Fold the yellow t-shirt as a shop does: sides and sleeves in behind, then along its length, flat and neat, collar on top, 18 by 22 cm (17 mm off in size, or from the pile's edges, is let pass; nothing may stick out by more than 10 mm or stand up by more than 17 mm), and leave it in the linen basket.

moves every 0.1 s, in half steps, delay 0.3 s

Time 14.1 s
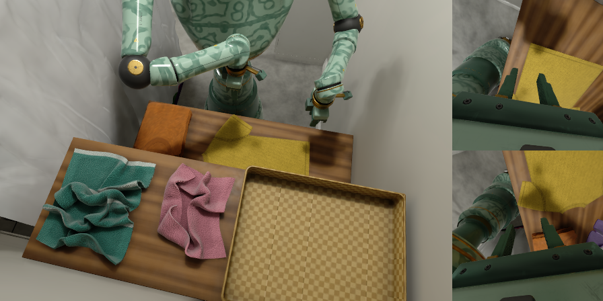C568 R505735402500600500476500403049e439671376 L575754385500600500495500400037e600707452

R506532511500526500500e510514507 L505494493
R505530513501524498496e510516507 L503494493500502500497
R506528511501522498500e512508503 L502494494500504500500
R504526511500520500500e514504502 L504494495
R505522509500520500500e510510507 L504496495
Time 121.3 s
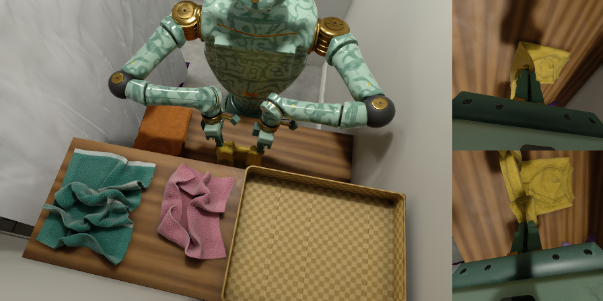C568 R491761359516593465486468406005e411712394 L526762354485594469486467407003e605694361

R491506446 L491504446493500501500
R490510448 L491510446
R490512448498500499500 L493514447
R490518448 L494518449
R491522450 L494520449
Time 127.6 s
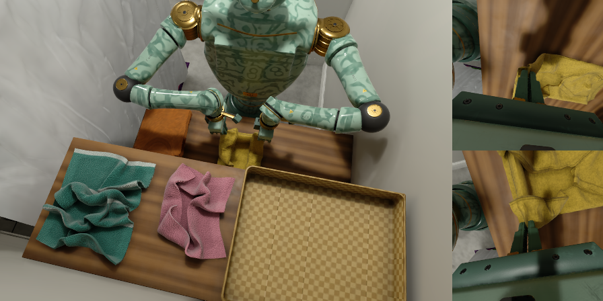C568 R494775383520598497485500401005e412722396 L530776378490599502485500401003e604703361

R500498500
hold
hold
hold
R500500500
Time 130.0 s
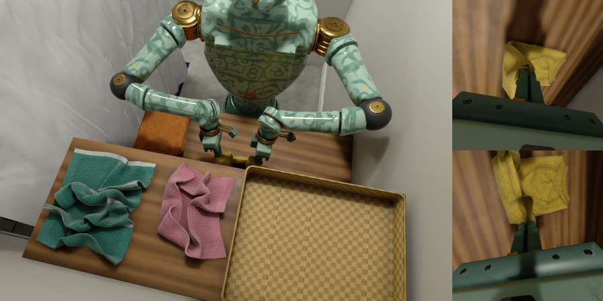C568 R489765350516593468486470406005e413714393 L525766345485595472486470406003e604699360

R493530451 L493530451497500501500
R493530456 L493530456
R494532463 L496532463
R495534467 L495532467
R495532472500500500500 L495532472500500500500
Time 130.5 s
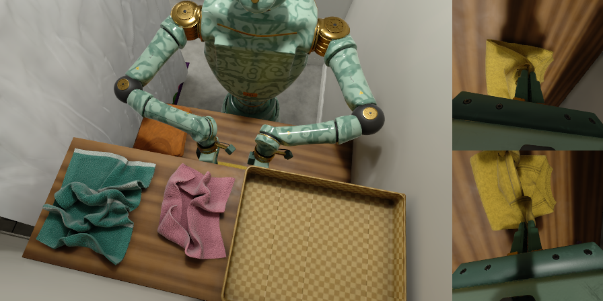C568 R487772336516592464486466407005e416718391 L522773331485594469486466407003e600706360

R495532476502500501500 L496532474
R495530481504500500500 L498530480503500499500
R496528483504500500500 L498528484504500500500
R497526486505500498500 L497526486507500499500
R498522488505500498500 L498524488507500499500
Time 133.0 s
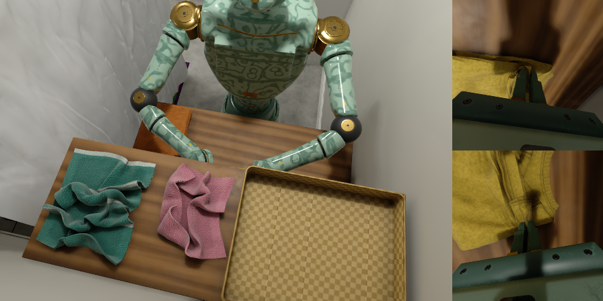C568 R485792321516594470485473405020e425727388 L520793316485596475485473405007e591719360

hold
hold
R499498502
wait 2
R499502493 L499500493
R498504484 L498504484
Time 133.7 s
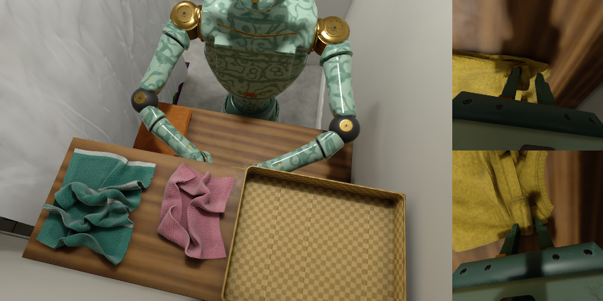C568 R484792319517594470485472405030e426727388 L520793314485596475485473405030e590719359

R498506475 L495506476497500501500
R495506472497500501500 L495506472496500500500
R496506470 L496504470
R494504469497500501500 L496504468
R495502467497500501500 L496504468497500501500
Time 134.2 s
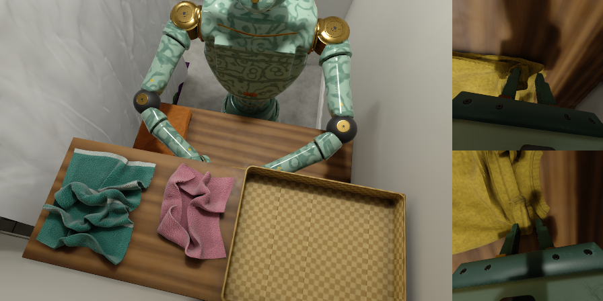C568 R484793315516594470486472405030e429728386 L519794310485595474485472405030e587721359

R494502469496500500500 L496502470496500500500
R497500481 L497500481
R499500493
hold
hold
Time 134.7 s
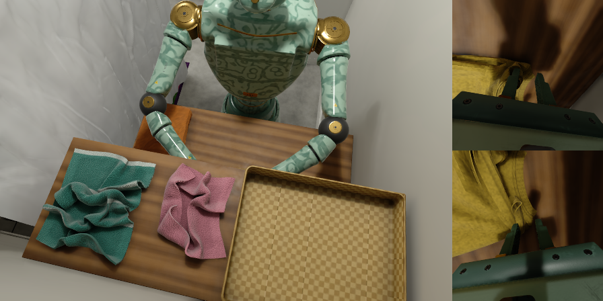C568 R482794307516593468486470406030e434728384 L518795302485595472485470406030e582722360

hold
hold
R498500490497500501500 L498500488497500501500
R498500480495500502500 L497500477496500500500
R497502472 L497502472496500500500
R497502472496500500500 L496502474496500500500
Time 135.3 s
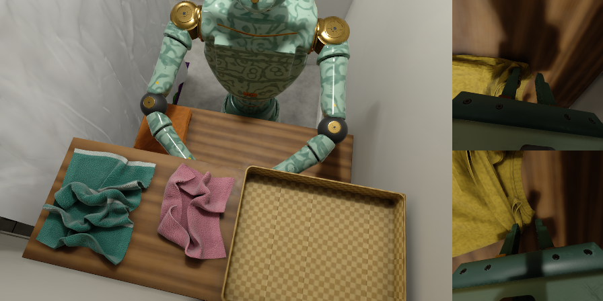C568 R482794306516593467486469406030e435728384 L518795301485594471486469406030e581723360

R495500472494500499500 L497502472495500502500
R496500474493500501500 L494500473495500502500
R495498476 L497498477494500499500
R498492480496500500500 L497492481494500499500
R498474488496500500500 L500476489
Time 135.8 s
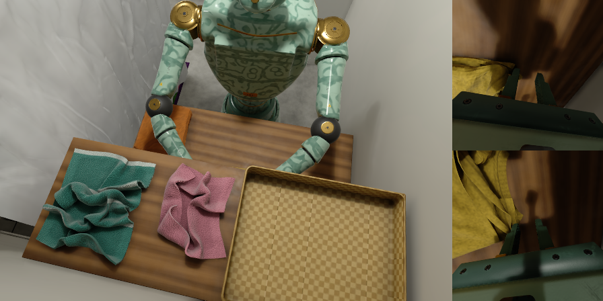C568 R481795299516591463486465408030e440729382 L517796294484593467486465407030e575724360

R501460498 L499460497
R499470502 L499468502
Le504486495
R500498500
R500498500
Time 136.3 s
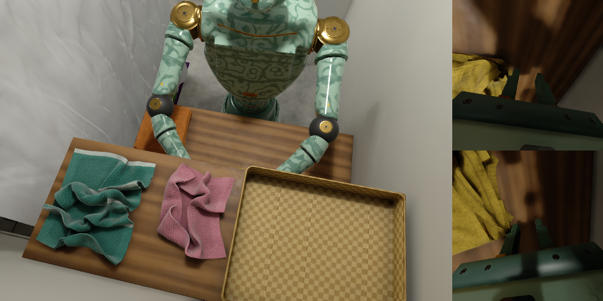C568 R481789296515591460486462408030e440726382 L516790291484592465486462408030e575722360

hold
hold
hold
R501500503 L501498503
L501496503
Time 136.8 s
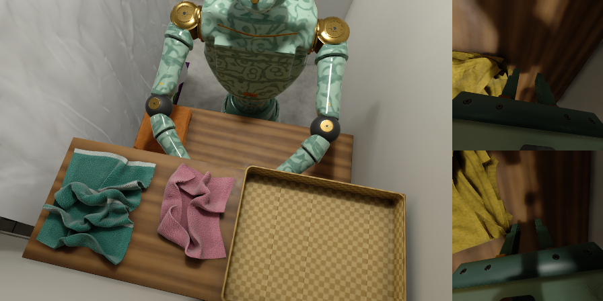C568 R481789296515591461486462408030e440726381 L516790291484592465486463408030e575721359

hold
hold
hold
R513480515502498496500 L501482518503500503500
R528466532502496490500 L504466537506502507500
R543464547505494485500 L508464558508504512500
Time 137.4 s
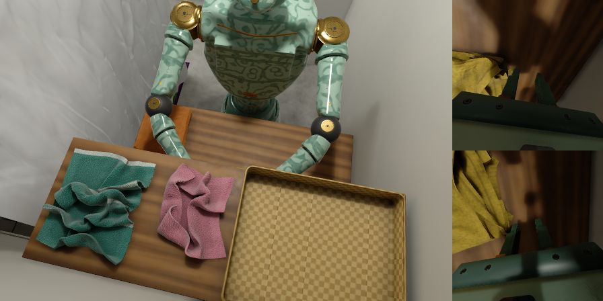C568 R481789297515591461486462408030e439726381 L516790292484592465486463408030e576720359

R553478554507494479500 L508476571509506515500
R560494557507492475500 L510492578513506516500
R563506560507492473500e482538522 L509504580514506517500
R557518555506492476500 L508518573511506514500
R545526548504494482500 L506528561508504512500
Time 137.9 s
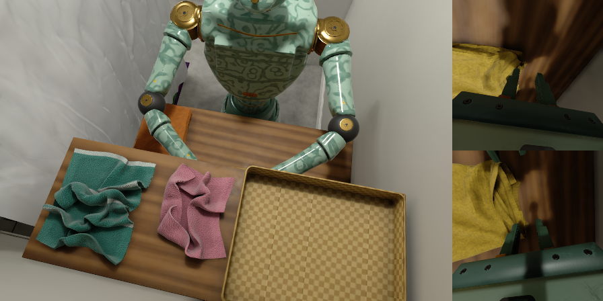C568 R492783308530589465486468406030e432726384 L518784306474592472486467406030e592717359

R526532535 L504534545506502507500
R511530524 L503530528
R503520512 L503520514
hold
hold
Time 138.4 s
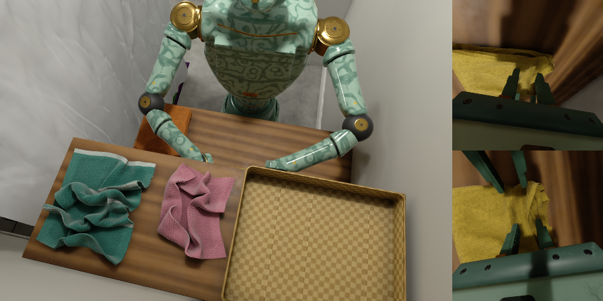C568 R501790318542585469486472405030e430735389 L519791319466591478486472405030e601722362

hold
R499508497 L499508497
R499518493 L497516492
R497518486 L496516483
R496510479 L496508474
R495504472498500499500 L495504467497500501500
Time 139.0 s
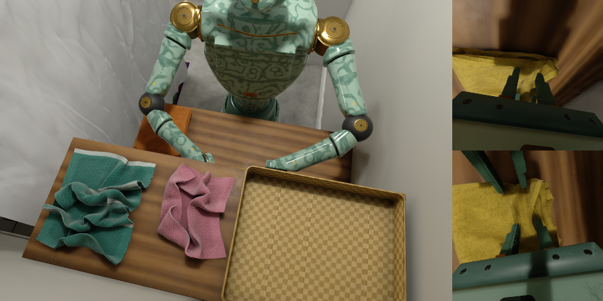C568 R501792318542585469486472405030e431736389 L520793320466592479486473405030e601724363

R495502467496500500500 L496502463496500500500
R494500465 L495500461496500500500
R494498463495500502500 L494500458495500502500
R494498463493500501500 L494500458493500501500
R494500465 L496500459
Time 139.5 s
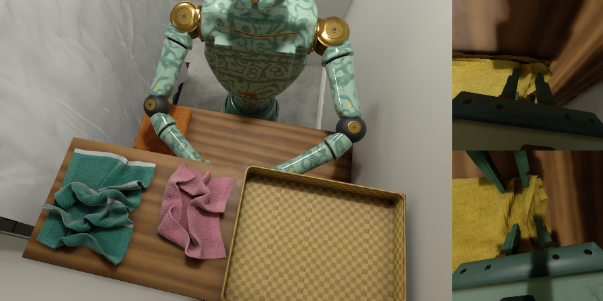C568 R500795311543585468486471405030e436736387 L518795312465591477486471405030e595725362

R494500465496500500500 L493500460496500500500e469498495
R495500465496500500500 L493500460494500499500
R495500465493502501500 L495500461493500501500
R495500467 L494500463
R496498470495500502500 L495500465496500500500
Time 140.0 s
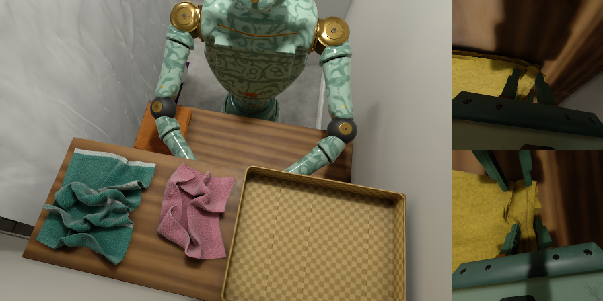C568 R499795302542583465486467407030e443735384 L517796301465590474486467407030e588726361

R496494474495500502500 L496494470494500499500
R497478481 L496476479
R498464490 L497462486
R499470497 L499470493
hold
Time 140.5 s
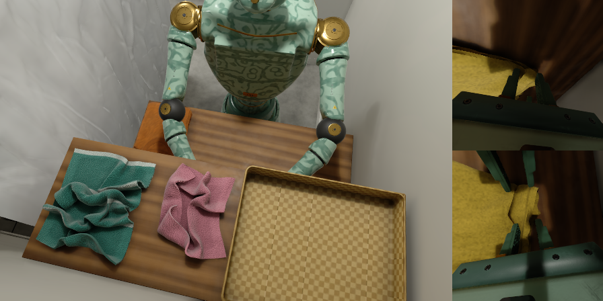C568 R498795294541582461486463408030e450733382 L515795292464589470486463408030e581727361

R502498501 L500498500
hold
R501496503 L500494504
R503482514 L501480513
R502468525500500500497 L503468523500500500496
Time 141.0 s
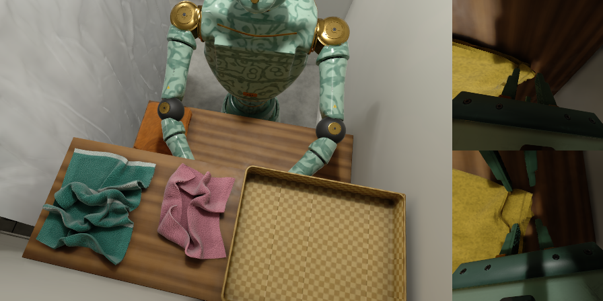C568 R497790293541582460486463408030e449731381 L515791290464588470486463408030e581725360

R500474535504506500500 L508474527503504497500
R500490541508512501494 L511492531507510494495
R499502552514516504500 L513502534508514491500
R498504560518518504494 L516504539512514488494
R498504569520520504500 L516504544513516486500
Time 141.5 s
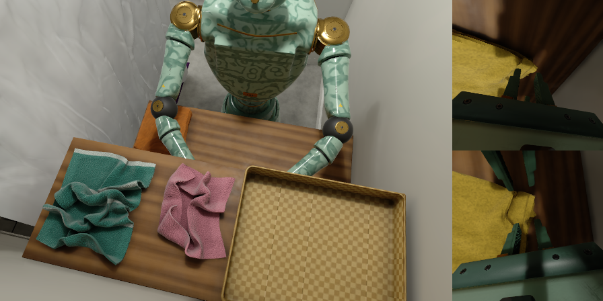C568 R498785298540583461484464408021e440730383 L516786295465589471484464408021e587722360

R499504574520522504495 L516504548513518484494e505486498
R498504575520524504500 L518506549515520485500e505486498
R498504575522524505500 L521504548515518485500
R499504572522522505500 L519504546513518486500
R500504565520520504491 L517502542513516486491
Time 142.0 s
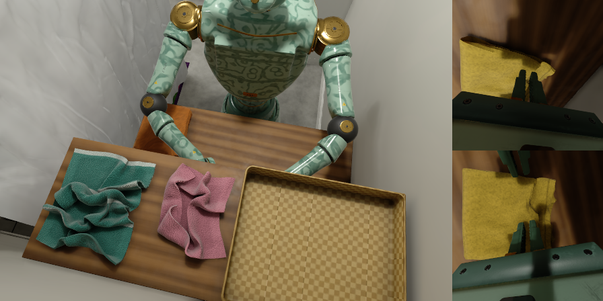C568 R497787315530590468468478408009e431729386 L520787306473595485467476409009e590720359

R499504558516518503500 L515502537512514488500
R499506548514514504500 L511506531508512491500
R503522538508508501500 L508522527504508495500
R505536528 L507538525
R504530517 L504530515
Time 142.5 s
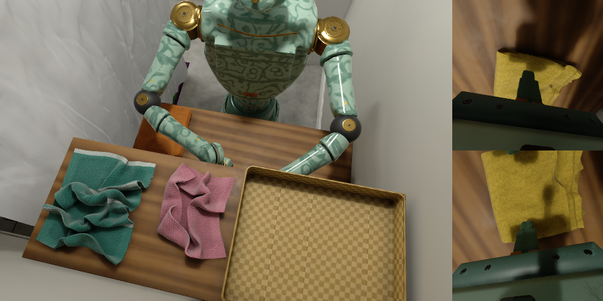C568 R497788331522595478452491413000e427728387 L525788316483599499452491413000e591718359

hold
L500500500
hold
hold
hold
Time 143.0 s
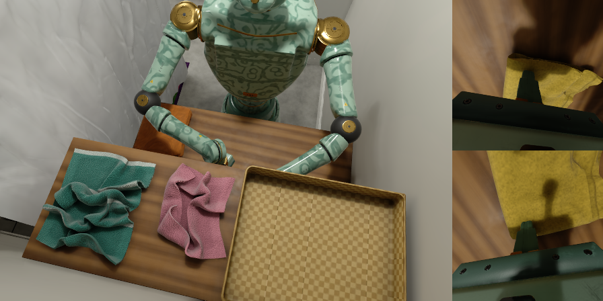C568 R498793336521596480450493414000e427731389 L526794320484599501450493414000e592721360

hold
R500498500
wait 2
R500500500
hold
R500504500 L500504500
R500514500 L500514500
R501520503 L500520500
R501518503 L499518502
R500512500 L499512502
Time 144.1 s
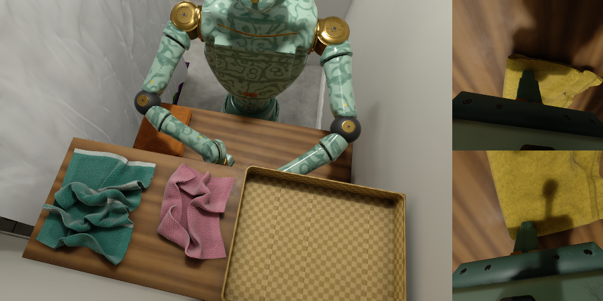C568 R497795336521596480450493414000e428732389 L526795320484599501450493414000e591722360

R500508500 L499508502
L500506500
R499502502
hold
hold
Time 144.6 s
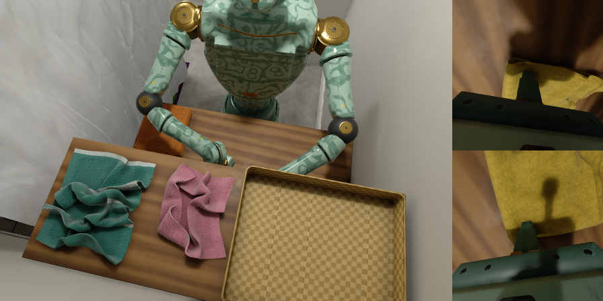C568 R498798336521596480450493414000e428733389 L526799320484599501450493414000e590724361

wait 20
R502504501
R501506503 L501502503
R499504506502498501500 L500502509500498500500
R497502512502496501500 L502502516500496500500
R497502516500494500500 L499500522500494500500
R496502520500494500500e489508510 L500500526500492500500
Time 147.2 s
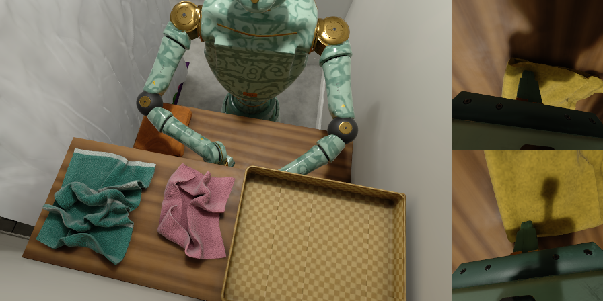C568 R498799336521596480450493414000e428734389 L526799320484599501450493414000e591724361

R495500522500492500500 L501500529500492500500
R494500524500492500500 L500500530502492501500
R496502524500490500500 L499500532502492501500
R495502526500490500500 L500500535500490500500e513490499
R494500528502490501500 L499500537500490500500
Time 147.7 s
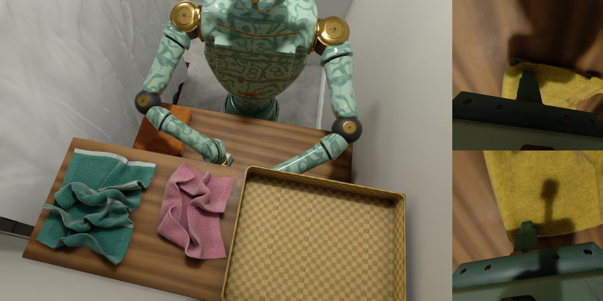C568 R497799340522596481455493411000e425735391 L526799326484599499455492411000e595724361

R494500528502490501500 L499498537500490500500
R494502528500490500500 L499498537502490501500
R494502528500490500500 L500500539500490500500
R495500531502488501500 L500500541501490498500
R495500531502488501500 L500500539501490498500
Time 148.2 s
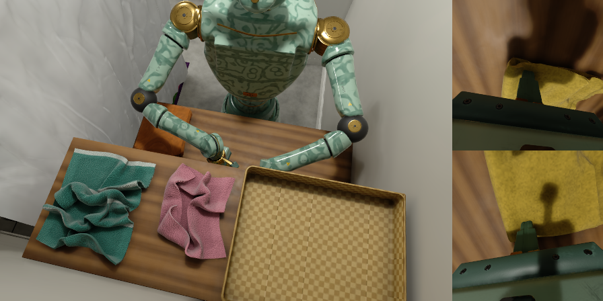C568 R495799347523596483463493407000e421734394 L526799335484599498464492407000e599722362

R496500529500490500500 L498500539502490501500
R497502527500490500500 L498500539502490501500
R497500527500490500500 L498500539500490500500
R497500527502490501500 L499500537500490500500
R497500527502490501500 L500500535500490500500
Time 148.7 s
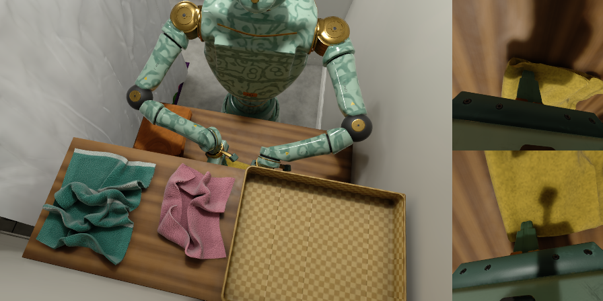C568 R494799354525596485472493404000e418734396 L526799345484599497472493404000e601722362

R496500524500490500500 L499500532500492500500
R497500523501492498500 L498500530500492500500
R498502521501494498500 L499500528502492501500
R499502517500494500500 L500500526502494501500
R498500514500494500500 L499500522500496500500
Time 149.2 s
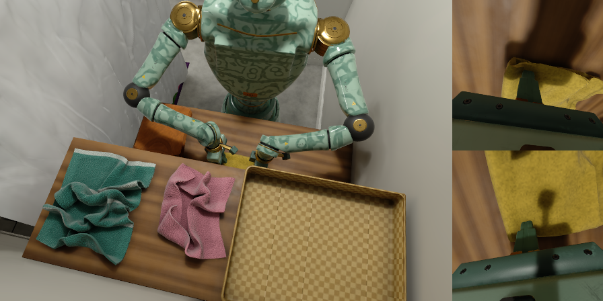C568 R493799360526596488481492402000e415733398 L525799354485599495480493402000e602722362

hold
R500500504 L500500504500498500500
hold
hold
hold
